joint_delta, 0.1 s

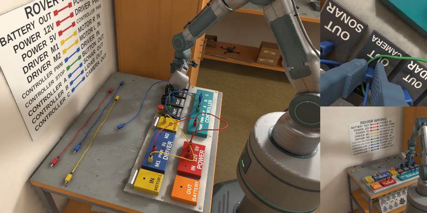R joints 25 35 107 2 39 -46, 512 -220 50, 0 3 -100, -32 95 2, 12. Torso joints 53. Base. Camera 391 710 726, 16 -75 -65, -97 -25 5

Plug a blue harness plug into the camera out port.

R501500500502501498515 B500500500
